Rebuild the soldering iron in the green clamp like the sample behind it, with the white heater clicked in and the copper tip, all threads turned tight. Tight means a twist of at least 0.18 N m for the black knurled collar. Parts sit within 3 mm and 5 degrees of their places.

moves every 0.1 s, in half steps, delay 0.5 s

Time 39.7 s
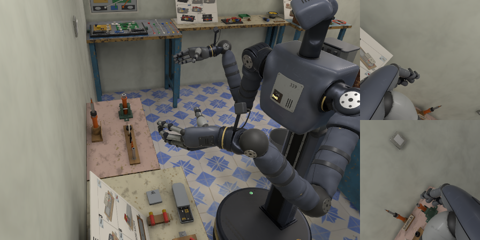C536 R508647582440518422424514563096t515488623i521606624m504606625r487607622l472604602e588703572 L504621418451505587586484549096t515512623i521394624m504394625r487393622l472396602e605673391

hold
R500496500 L500496500
R500486500e500486500 L500486500e500486500
R500474500e501472498 L500474500e500474500
R502462501e501462498 L502462501e500462500
R502452501e498456506 L502452501e498456499
R500446500e495452512 L500446500e495450496
R500452500e498456506 L500452500e497454497
R500458500e500458500 L500458500e500458500
R500460500e500458497 L501460498e500460500
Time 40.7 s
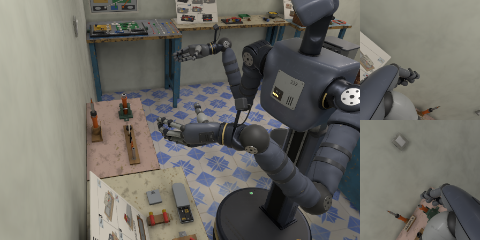C536 R508643582440518422424514563096t515488623i521606624m504606625r487607622l472604602e588700572 L504617418451505587586484549096t515512623i521394624m504394625r487393622l472396602e605670391

R500458500e500458500 L501458498e500460500
R500458500e500458500 L500458500e500458500
R500458500e501458498 L500458500e500458500
R500460500e501458496 L500460500e502460501
R501460498e501458496 L500460500e502458501
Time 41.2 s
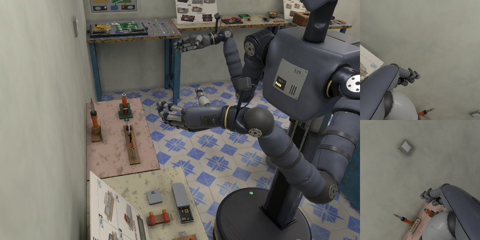C536 R508629582440518422424514563096t515488623i521606624m504606625r487607622l472604602e587686574 L504603418451505587586484549096t515512623i521394624m504394625r487393622l472396602e605656391

R501456498e500458500 L500456500e500456500
R500458500e500458500 L500458500e500458500
R500460500e501458498 L500460500e500460500
R500466500e504462493 L500466500e504464501
R500476500e505470488 L500478500e506472502
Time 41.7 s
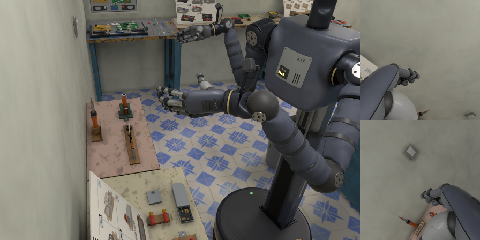C536 R508619582440518422424514563096t515488623i521606624m504606625r487607622l472604602e587677574 L504593418451505587586484549096t515512623i521394624m504394625r487393622l472396602e605647391

L500492500
L500498500
L500498500
hold
hold
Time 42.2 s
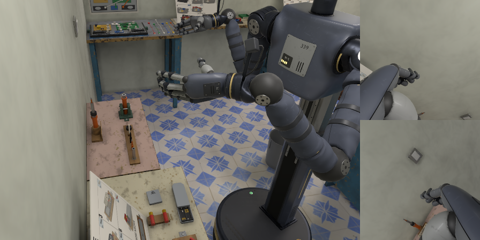C536 R508608582440518422424514563096t515488623i521606624m504606625r487607622l472604602e588664572 L504582418451505587586484549096t515512623i521394624m504394625r487393622l472396602e605634391

L515502492500496500500
L531506482500492500500
L554510468500488500500
L572514457500484500500
L584518451500480500500
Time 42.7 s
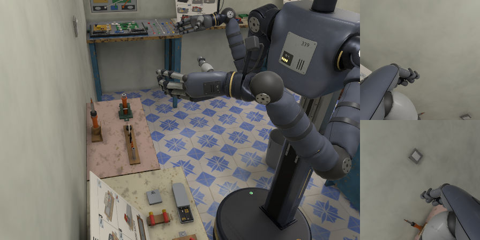C536 R508608582440518422424514563096t515488623i521606624m504606625r487607622l472604602e588664572 L504582418451505587586484549096t515512623i521394624m504394625r487393622l472396602e605634391

L589518450500480500500
L590518448500480500500
L590520448502478501500
L590520448502478501500
L590520448500480500500
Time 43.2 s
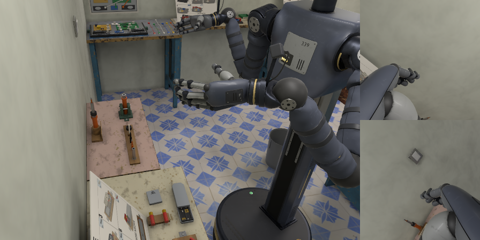C536 R508608582440518422424514563096t515488623i521606624m504606625r487607622l472604602e588664572 L516585410442506581580484558096t515512623i521394624m504394625r487393622l472396602e616638388

L588520447500480500500e591516526
L588520447500478500500e584520538
L589520450500478500500
L589520450500480500500
L583518450500480500500
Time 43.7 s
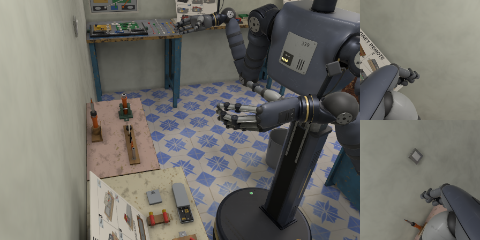C536 R508608582440518422423514563096t515488623i521606624m504606625r487607622l472604602e588664572 L540590395426505567566484574096t515512623i521394624m504394625r487393622l472396602e643644388

L575518454500482500500
L556514466502486501500
L535510478502492501500
L515504489500496500500
hold
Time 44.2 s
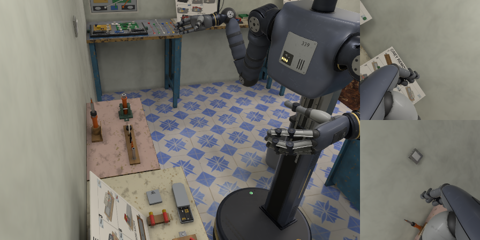C536 R508608582440518422424514563096t515488623i521606624m504606625r487607622l472604602e588664572 L563595381414506551550484585096t515512623i521394624m504394625r487393622l472396602e666648397

L500500500
hold
hold
Ri499500500m500493500r500499500
Ri497500500m500467494r500480501l501492504
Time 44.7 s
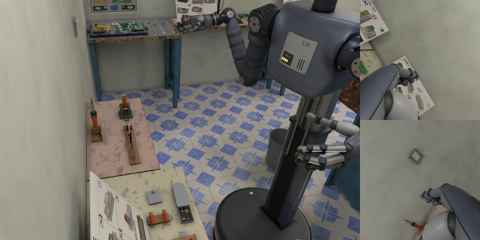C536 R508608582440518422424514563096t515488623i521606624m504606625r487607622l472604602e588664572 L574598374410505543542484589096t515512623i521394624m504394625r487393622l472396602e674651406

Ri495500500m501445473r501448487l503463506
Ri495500500m502449457r502438457l507439486
Rm502473461r502459447l506447460
Rm501492478r502486461l505474456
Rm500498492r501499488l500496474
Rm500499495r500500498l500500492
Rr500500498
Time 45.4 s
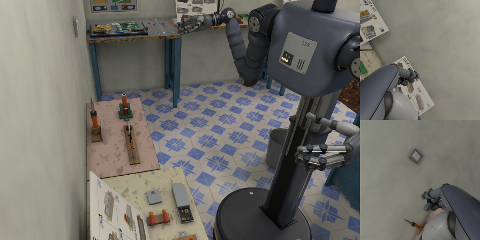C536 R508608582440518422424514563085t515488623i518605624m504571617r488581621l473591608e588664572 L574598374410505543542484589096t515512623i521394624m504394625r487393622l472396602e674651406

Rr500500498l501500498
Rr500500498
R497500497502498501500r500500498l500500498
R489500491504496501500l500500498
R480502483507492501500
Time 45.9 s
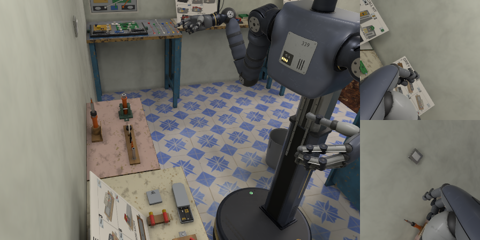C536 R508608582440518422424514563072t515488623i515605624m506543577r490540570l479539564e588664572 L574598374410505543542484589096t515512623i521394624m504394625r487393622l472396602e674651406

R474504475511490502500
R468504467515486505500
R463504457517484504500
R459504449520482504500
R456506441523478507500
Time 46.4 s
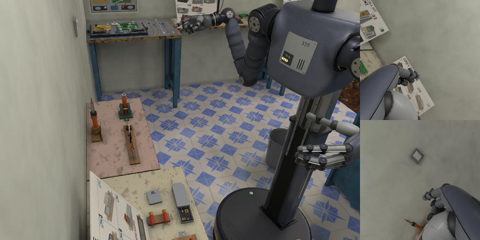C536 R507608581441519422423513562072t515488623i515605624m506543575r490540566l479538561e587664572 L574598374410505543542484589096t515512623i521394624m504394625r487393622l472396602e674651406

R453510433526476509500
R452512424531474511500e462494507
R454516415533472510500e459492507
R457520410535470512500e460490510
R462524403538468514500e461488511
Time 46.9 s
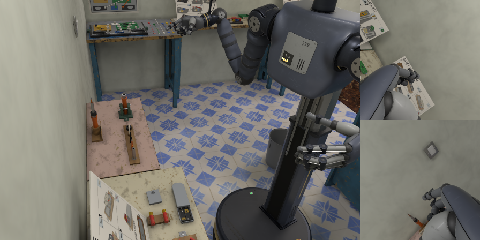C536 R498610571451529418415502552072t515488623i515605624m506543575r490540566l479539560e582663574 L574598374410505543542484589096t515512623i521394624m504394625r487393622l472396602e674651406

R469528399542468515500e461486511
R474534396544466517500
R481540396544464520500
R488546397544464520500
R497552402545464521500
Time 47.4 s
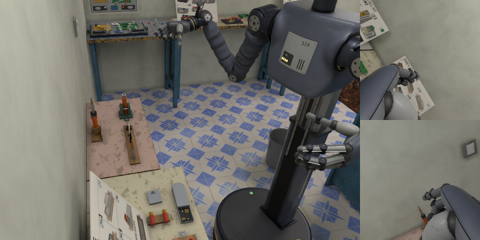C536 R486614550469549418405482526072t515488623i515605624m506543575r490540566l479539560e573661577 L574598374410505543542484589096t515512623i521394624m504394625r487393622l472396602e674651406

R503558408544462522500
R510562416544462522500
R516566424544462522500
R521568433543464524500e474482512
R523570443538464523500e477480514
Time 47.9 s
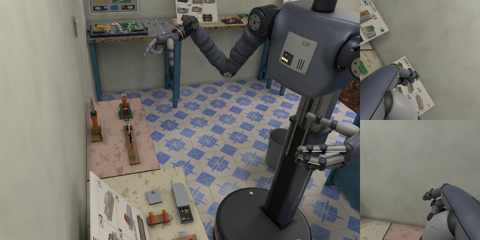C536 R480626523483575436408465484072t515488623i515605624m506543575r490540566l479539560e562656581 L574598374410505543542484589096t515512623i521394624m504394625r487393622l472396602e674651406

R526570454537464521500e478480513
R527568463535466520500e480482511
R526564473532468518500e481482510
R525560480529470515500e484484510
R525554487525474514500e487484509
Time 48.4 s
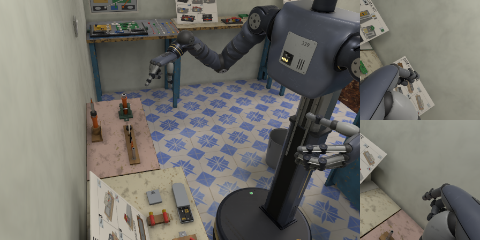C536 R483643502483592466429464439072t515488623i515605624m506543575r490540566l479539560e553651583 L574598374410505543542484589096t515512623i521394624m504394625r487393622l472396602e674651406

R522548490521478513500e489486509
R518540494518480510500e491488508
R515532497515484507500e493492505
R511524499512488505500e495494503
R507514501506492502500e497496503
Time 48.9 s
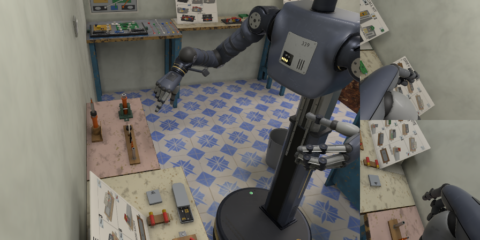C536 R490661493473596490457479412072t515488623i515605624m506543575r490540566l479539560e548646586 L574598374410505543542484589096t515512623i521394624m504394625r487393622l472396602e674651406

R503506500e499498502
R502502501500500500500
hold
hold
hold
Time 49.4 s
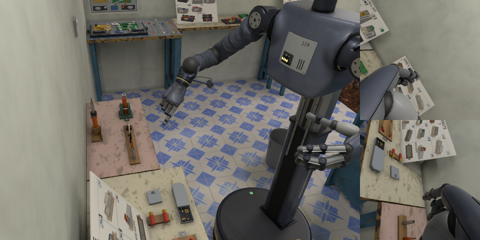C536 R494672492465594500474491404072t515488623i515605624m506543575r490540566l479539560e545644587 L574598374410505543542484589096t515512623i521394624m504394625r487393622l472396602e674651406

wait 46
B500500494
B500500484
R500500500 B500500470
B500500458
R500500503 L497500503 B500500448
R499500504 L497500503 B500500439
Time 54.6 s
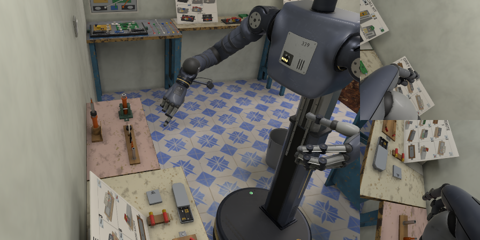C536 R494672492465594501476492403072t515488623i515605624m506543575r490540566l479539560e545643588 L574598374410505543542484589096t515512623i521394624m504394625r487393622l472396602e674651406

B500500432
L499498502 B500500426
B500500423
R502500501 B500500422
B500500424
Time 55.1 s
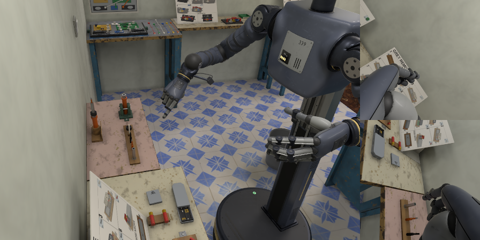C536 R494672509465594505464492407072t515488623i515605624m506543575r490540566l479539560e556643597 L558598382416505554552484584096t515512623i521394624m504394625r487393622l472396602e662651401

B500500427
B500500432
B500500440
B500500449
R498500499 B500500460
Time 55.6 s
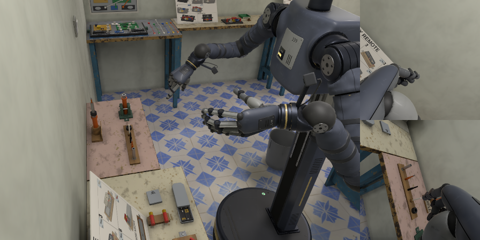C536 R502672549468594515438492422072t515488623i515605624m506543575r490540566l479539560e591643617 L525598409436505576575484564096t515512623i521394624m504394625r487393622l472396602e626651396

B500500472
R500500497 L501500496 B500500484
R498498496 L502500494 B503500498
B512500513
L498502499 B526501529
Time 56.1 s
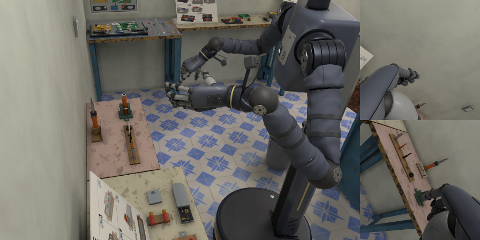C536 R514672575472594521423491437072t515488623i515605624m506543575r490540566l479539560e612643622 L507598433453505588587484547096t515512623i521394624m504394625r487393622l472396602e606651399

R493504499 L491504498 B539502543
R489506498 B550502554
R490504496501498498500 B557503561
B561504566
B561504566
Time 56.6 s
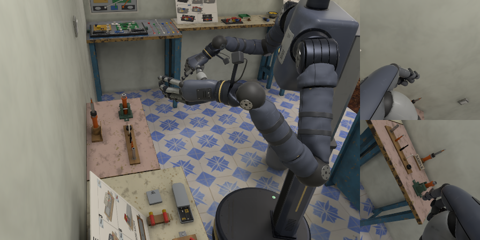C536 R516672580473594522420491440072t515488623i515605624m506543575r490540566l479539560e614643622 L503597438457505590589485543096t515512623i521394624m504394625r487393622l472396602e600651400

R503500497 L504500495 B557503559
B548502551
B537502541
R507496504 L507496504 B525501527
L509496505 B511501510
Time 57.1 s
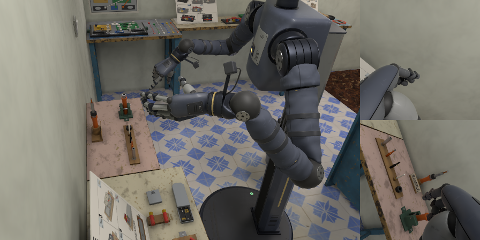C536 R474672556469594516435492424072t515488623i515605624m506543575r490540566l479539560e563643618 L492598415439505579578484561096t515512623i521394624m504394625r487393622l472396602e596651398

R508496507
hold
hold
R498500499500502500500
hold
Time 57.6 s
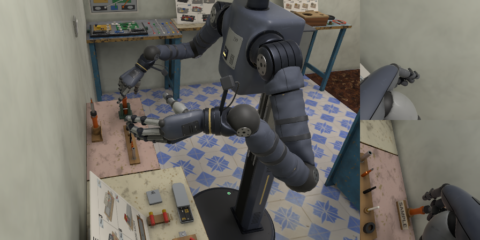C536 R444673529467594511449492414072t515488623i515605624m506543575r490540566l479539560e521643606 L485598393426505568566484573096t515512623i521394624m504394625r487393622l472396602e591651395

hold
hold
hold
R500500500
B500500500
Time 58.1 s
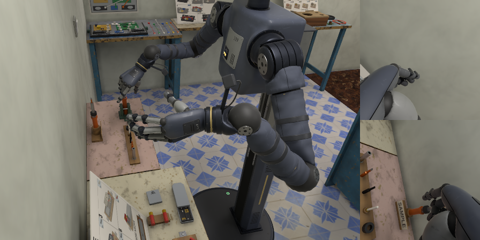C536 R445672530466594511449492415072t515488623i515605624m506543575r490540566l479539560e521643607 L486598394426505568566484573096t515512623i521394624m504394625r487393622l472396602e591651395

hold
hold
hold
hold
hold
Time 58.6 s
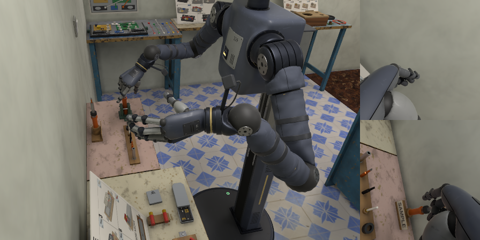C536 R445672530466594511449492415072t515488623i515605624m506543575r490540566l479539560e521643606 L486598394426505567566484573096t515512623i521394624m504394625r487393622l472396602e591651395

hold
hold
hold
hold
hold
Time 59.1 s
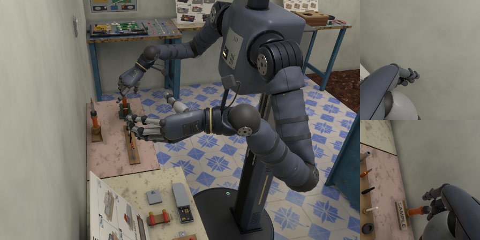C536 R444672530467594511449492415072t515488623i515605624m506543575r490540566l479539560e521643606 L486598394426505567566484573096t515512623i521394624m504394625r487393622l472396602e591651395

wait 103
R502510494t500504501i500491502
R502524486t500512502i500483502
R504542474500498500500i500484501
R505556467t500512500i500489500
R505564464500498500500t500509500i500489500
R506566466t500509499i500488500
R505562473t500511500i500489500
R504556483t500510500i500488500
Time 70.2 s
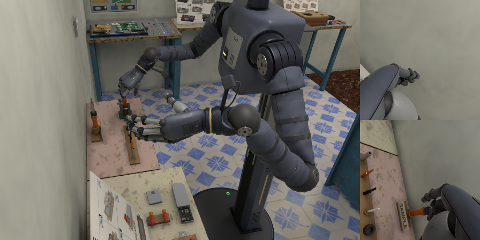C536 R445675529467594511448492415062t515493624i515596626m506543575r490540566l479539560e521645605 L486598394426505568566484573096t515512623i521394624m504394625r487393622l472396602e591651395

R502544491500498500500t500511500i500494500
R503532497t500509500i500494500
R500516500t500510500i500496500
Rt500502500i500494499l500501499
Rt501512497i502485496m500500498r500501498l500501498
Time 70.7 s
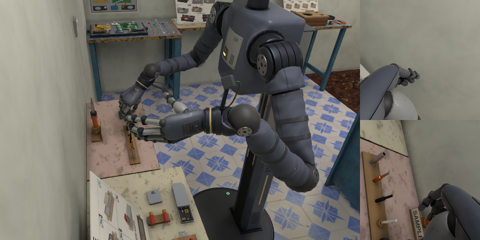C536 R446691520467594511450492414036t515509624i515576626m506543575r490540566l479539560e524652597 L486598393426505567566484573096t515512623i521394624m504394625r487393622l472396602e591651395

Rt500502499i500498499m500501500r500501500l500500499
Rt500509498i500494498m500500498r500500499l500500499
Rt499498501i498508502m500500501r500500501l500500501
R500508500t499501501i499501501
R498522499t500500502i500501502r500500501
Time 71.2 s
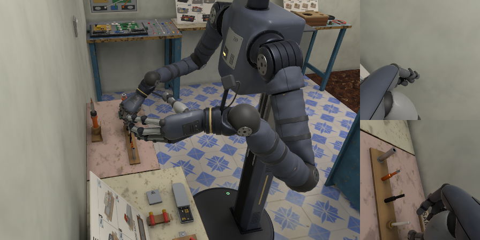C536 R446698519467594511450492413017t515523625i515567626m506543575r490540566l479539560e525654595 L486598394426505568566484573096t515512623i521394624m504394625r487393622l472396602e591651395

R501532498t500504501i500497501
R500534500t500505500i500496500
R500526500t500506500i501494500
R500514500t500506500i501494500
Rt500505500i501495500
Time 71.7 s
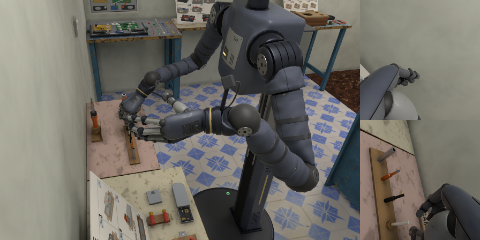C536 R446699519467594511450492414010t515529624i515563625m506543574r490540566l478539559e526654595 L486598394426505568566484573096t515512623i521394624m504394625r487393622l472396602e591651395

Rt500505500i501494500
Rt500502499i500496499
Rt500504498i500495498m500500498r500500499l501500498
Ri500496498m500500497r500500497
Ri501497499l500500497
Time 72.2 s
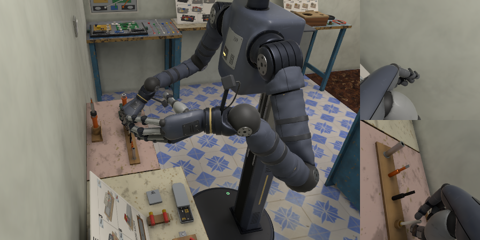C536 R446706519467594511450492413000t515535625i516557626m506543574r490540566l478539560e527655593 L486598393426505568566484573096t515512623i521394624m504394625r487393622l472396602e591651395

Rm500500497r500500497
hold
hold
R500484500
R502466501
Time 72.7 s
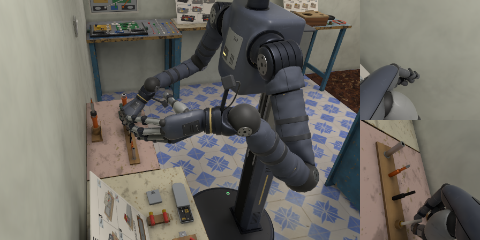C536 R446706519467594511450492413000t515537624i516554626m506543572r490540564l479539558e527655593 L486598393426505568566484573096t515512623i521394624m504394625r487393622l472396602e591651395

R499444504499500502500
R497430513
R492422528
R489426543
R482440564498500499500
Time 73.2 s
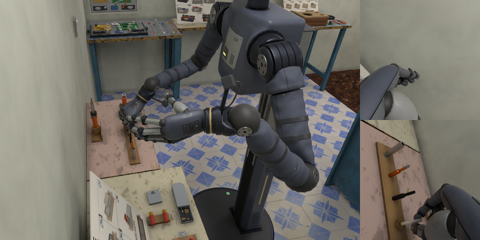C536 R446704519467594511450492414000t515537624i517555626m506543570r490540562l478539556e526655594 L486598393426505568566484573096t515512623i521394624m504394625r487393622l472396602e591651395

R477454581497500500500e499442565
R475464593497498500500e505434568
R474468594
R474470594497500500500
R474472591t501503499r500501499l501501499
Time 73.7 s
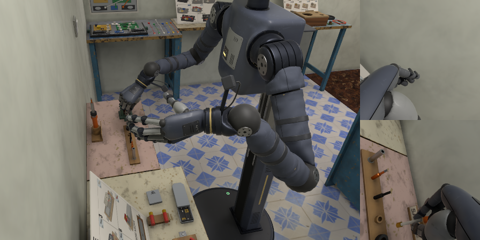C536 R444685526466593510451491414000t515537624i517555626m506543570r490540562l478539556e523646605 L486598393426505568566484573096t515512623i521394624m504394625r487393622l472396602e591651395

R479478580499500502500
R482486564
R488498545
R491504529
R497504513
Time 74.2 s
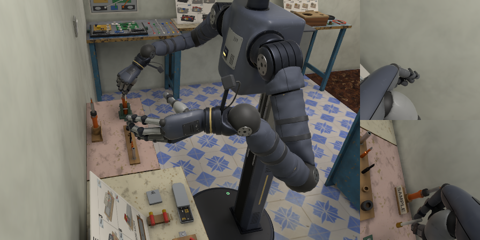C536 R438676550466594507451489413000t515537624i517555626m506543570r490540562l478539556e524626622 L486598394426505568566484573096t515512623i521394624m504394625r487393622l472396602e591651395

R499502504500500500500
hold
hold
hold
hold
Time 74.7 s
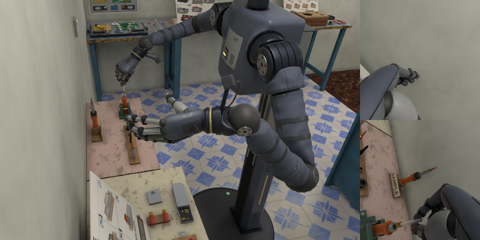C536 R434674563465593507451488413000t515537624i517555626m506543570r490541561l479540555e525617626 L486598394426505568566484573096t515512623i521394624m504394625r487393622l472396602e591651395

R501500498
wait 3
R500504500497500500500
R500508500495500503500
R499510502495500503500
R499510502497500503500
R500512500499500502500
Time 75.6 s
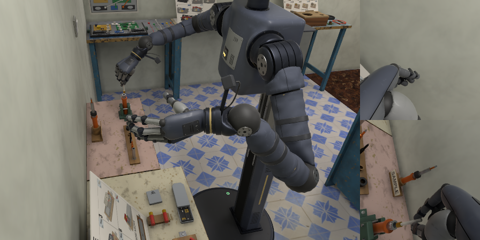C536 R434674564465593507451488413000t515537624i517555626m506543570r490541561l479540555e525617626 L486598394426505568566484573096t515512623i521394624m504394625r487393622l472396602e591651395

R500512500499500502500
R500512500
R500512500
R500510500
hold
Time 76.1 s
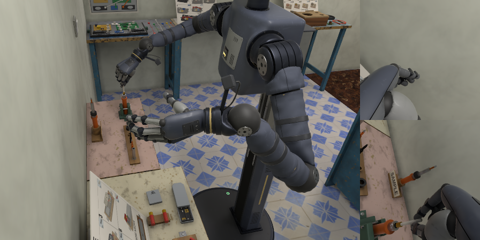C536 R434676564463593504452484414000t515537624i517555626m506543570r490541561l479540555e526618626 L486598394426505568566484573096t515512623i521394624m504394625r487393622l472396602e591651395

hold
hold
hold
hold
hold
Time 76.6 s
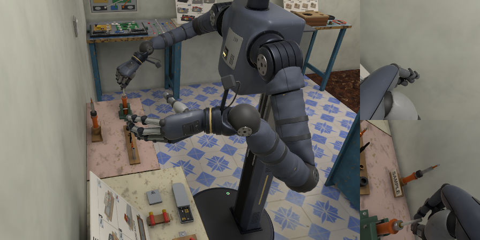C536 R434679564463593503452483414000t515537624i517555626m506543570r490541561l479540555e526620625 L486598394426505568566484573096t515512623i521394624m504394625r487393622l472396602e591651395

R499498502
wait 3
Rt500501500i500498500
Rt500499500i500501500
Rt500498500i500502500
Rt500497500i500503500
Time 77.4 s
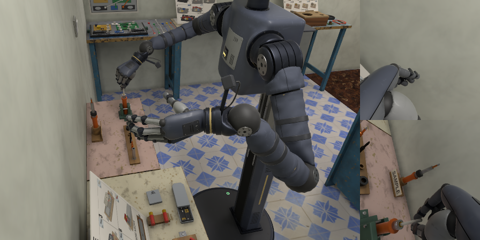C536 R433679564463593503452484414000t515537624i517555626m506543570r490541561l479540555e526620625 L486598394426505568566484573096t515512623i521394624m504394625r487393622l472396602e591651395

Rt500496500i499504500
Rt500495500i499508500m500500502r500500502l500499501
Rl500499502
Rm500500502l500499503
Ri499501499m500500502r500500502l500500502
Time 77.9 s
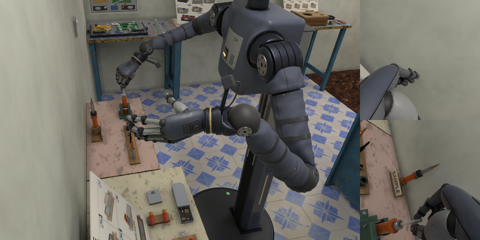C536 R433679564463593503452484414000t515535624i517556626m506543570r490541561l479540555e526620625 L486598394426505568566484573096t515512623i521394624m504394625r487393622l472396602e591651395

Rm500500502l500500502
R502490501m500500502r500500502
R502476501
R502468501498502496500r500499501
R503470503494506489500
R503480508489510482500
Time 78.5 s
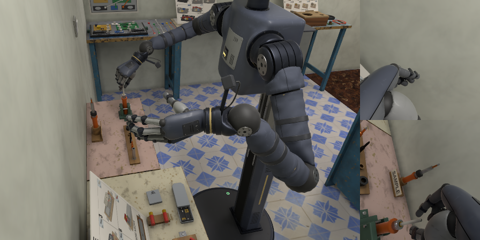C536 R433679564463593503452484414008t515530624i516564626m506543572r490541563l479539558e526620625 L486598394426505568566484573096t515512623i521394624m504394625r487393622l472396602e591651395

R505492510487514475500
R505498512487516473500
R506500511484516473500
R505504510487514478500
R505508507490510484500
